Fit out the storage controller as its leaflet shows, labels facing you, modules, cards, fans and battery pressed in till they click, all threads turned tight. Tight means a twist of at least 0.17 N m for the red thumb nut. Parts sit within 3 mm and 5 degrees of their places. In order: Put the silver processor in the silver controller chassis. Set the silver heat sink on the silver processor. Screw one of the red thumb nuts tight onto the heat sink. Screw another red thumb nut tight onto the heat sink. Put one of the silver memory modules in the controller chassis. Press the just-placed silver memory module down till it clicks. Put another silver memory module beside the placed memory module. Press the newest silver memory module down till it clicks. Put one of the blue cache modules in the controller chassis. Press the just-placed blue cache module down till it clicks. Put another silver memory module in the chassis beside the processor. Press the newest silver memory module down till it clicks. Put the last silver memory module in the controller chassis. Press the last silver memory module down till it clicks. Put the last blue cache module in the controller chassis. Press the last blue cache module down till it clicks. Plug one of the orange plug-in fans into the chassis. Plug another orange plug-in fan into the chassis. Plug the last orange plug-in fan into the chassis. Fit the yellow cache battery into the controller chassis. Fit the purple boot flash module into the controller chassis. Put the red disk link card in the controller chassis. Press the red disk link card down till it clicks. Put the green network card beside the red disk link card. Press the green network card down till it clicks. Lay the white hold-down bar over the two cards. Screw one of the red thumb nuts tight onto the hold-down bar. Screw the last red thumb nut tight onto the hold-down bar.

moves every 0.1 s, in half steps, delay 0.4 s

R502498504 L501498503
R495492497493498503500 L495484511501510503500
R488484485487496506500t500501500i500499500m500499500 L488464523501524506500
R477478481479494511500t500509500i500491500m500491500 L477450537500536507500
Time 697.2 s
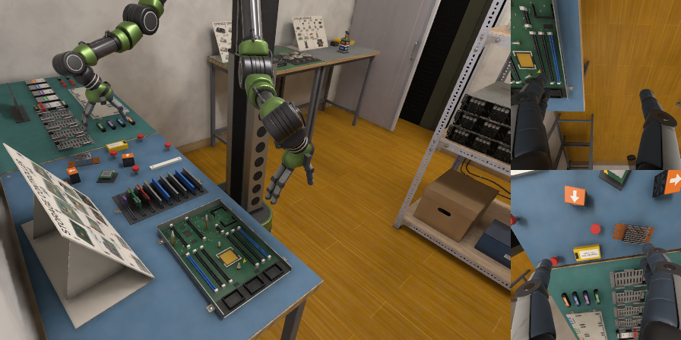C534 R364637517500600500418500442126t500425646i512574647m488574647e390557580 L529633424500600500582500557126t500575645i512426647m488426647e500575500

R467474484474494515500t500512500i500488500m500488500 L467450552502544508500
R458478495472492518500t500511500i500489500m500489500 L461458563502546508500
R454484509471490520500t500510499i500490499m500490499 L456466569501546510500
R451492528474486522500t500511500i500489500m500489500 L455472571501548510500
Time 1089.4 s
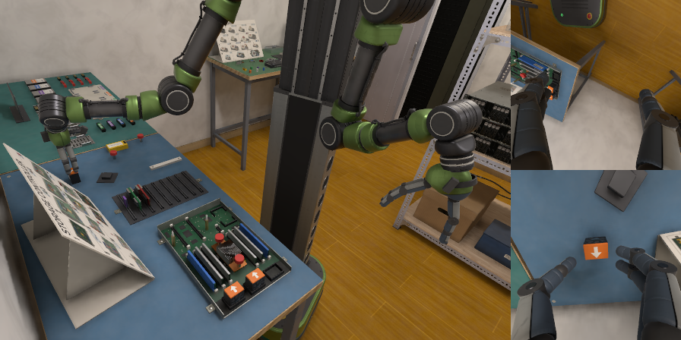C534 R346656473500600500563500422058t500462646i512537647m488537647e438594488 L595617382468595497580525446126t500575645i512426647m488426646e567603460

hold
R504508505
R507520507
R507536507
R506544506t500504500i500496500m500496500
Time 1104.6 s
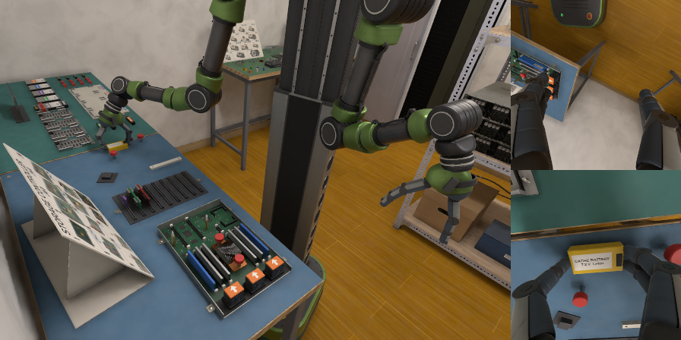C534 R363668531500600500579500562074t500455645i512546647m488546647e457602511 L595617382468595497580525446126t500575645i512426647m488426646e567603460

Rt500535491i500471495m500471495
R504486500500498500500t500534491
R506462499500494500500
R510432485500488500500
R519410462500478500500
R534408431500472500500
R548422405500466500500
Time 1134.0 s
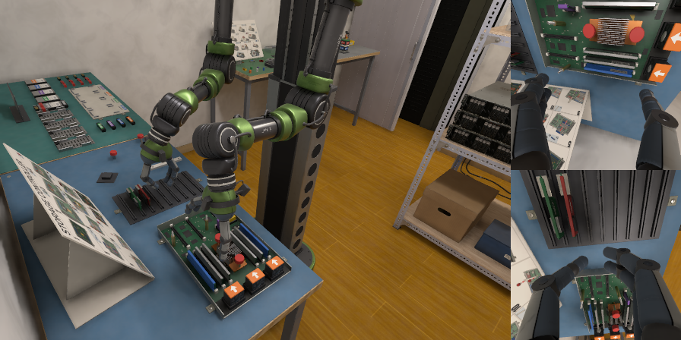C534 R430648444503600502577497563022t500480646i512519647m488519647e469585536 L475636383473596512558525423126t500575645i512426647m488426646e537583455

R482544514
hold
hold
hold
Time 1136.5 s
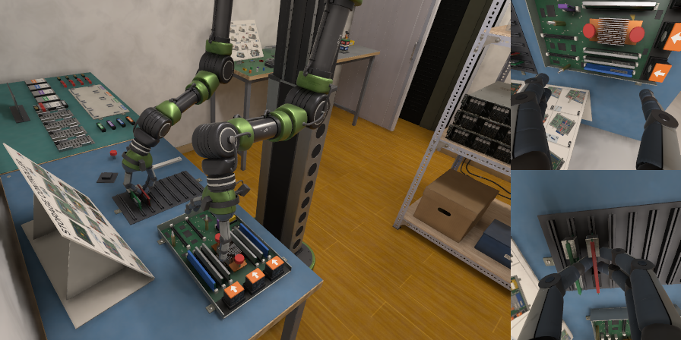C534 R413664453500600501577500563004t500489645i512512647m488508646e467585537 L475636383474596511558525423126t500575645i512426647m488426646e536583455

R573448421495500492500
R586468405496500491500
R592482399495500490500
R594490396495500490500
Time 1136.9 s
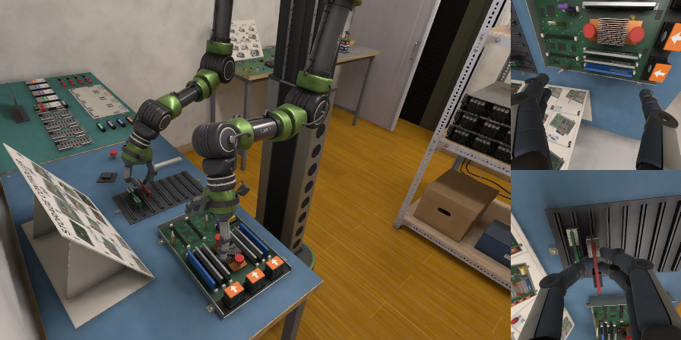C534 R415655450501600499577500563003t500490645i512512647m488507646e467585538 L475636383474596511558525423126t500575645i512426647m488426646e537583455

R594492396495500490500
R593500398494500491500
R590514403493500489500
R575532422
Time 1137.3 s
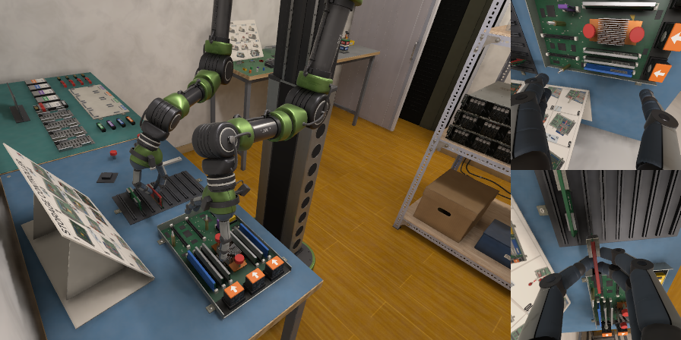C534 R429650435506600497577497563003t500490645i512512647m488507646e467584531 L475636383474596511558525423126t500575645i512426647m488426646e537583455

R549550448495500492500
R525552475
hold
R502516501
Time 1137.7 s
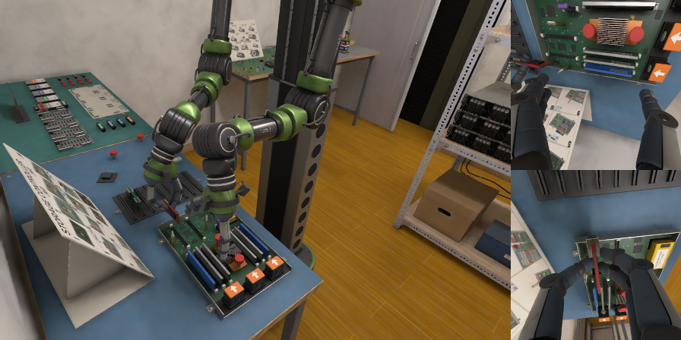C534 R444651419511599494577495564003t500490645i512512647m488507646e467581519 L475636383474596511558525423126t500575645i512426647m488426646e537583455

hold
hold
R501498503
hold
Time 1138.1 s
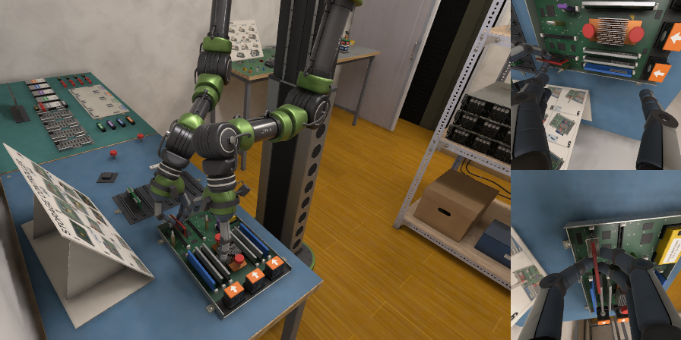C534 R448658414514599493577494564003t500490645i512512647m488507646e467578511 L475636383473596512558525423126t500575645i512426647m488426646e537583455

R499500502502502501500
R499504502503504502500
R498508503
R501512503
R501514503
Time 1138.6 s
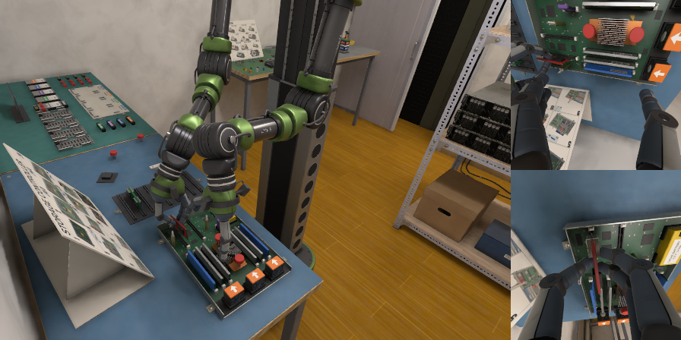C534 R448659414514599493577494564003t500490645i512512647m488507646e467578511 L475636383473596512558525423126t500575645i512426647m488426646e537583455

R501512503
R501512503
R499510502
R501508503
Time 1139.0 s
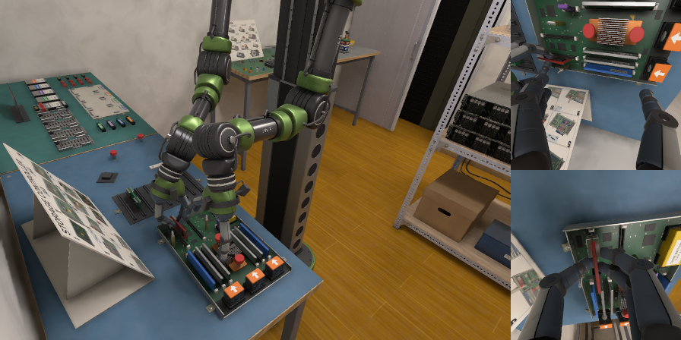C534 R448660414513599494578494562003t500490645i512512647m488507646e467577510 L475636383473596512558525423126t500575645i512426647m488426646e537583455

R501508503
hold
hold
hold
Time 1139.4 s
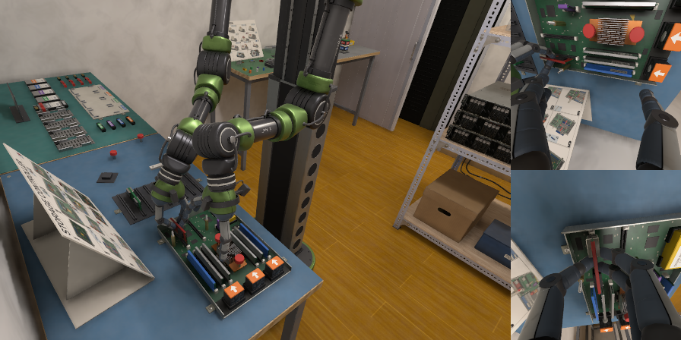C534 R448662414512599494578494562003t500490645i512512647m488507646e467577509 L475636383473596511558525423126t500575645i512426647m488426646e537583455

R501510503
R501514503
Rt500514494i500484494
hold
